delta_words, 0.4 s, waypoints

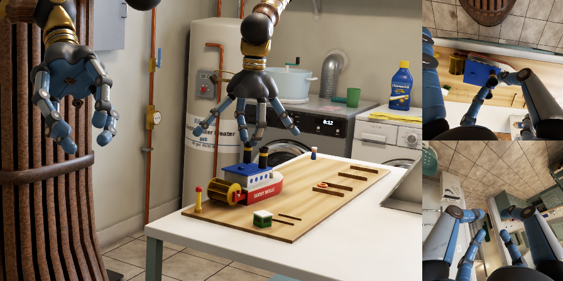R -201 219 1010, 34 67 -66, 65 -68 -35, 56, tips 0 -38 179, 38 0 179, 0 38 179, -38 0 179. L 118 338 1597, 0 100 0, -37 0 93, 34, tips 0 27 178, 146 0 158, 0 -27 179, -140 0 163. Base. Camera 498, 1 22 98, 100 -6 0

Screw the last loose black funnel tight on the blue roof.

R up 1 close 1i500500500m500500500r500500500 L down 1 ccw 44 close 1t500499500i500500500m500500500r494500494 B500500500
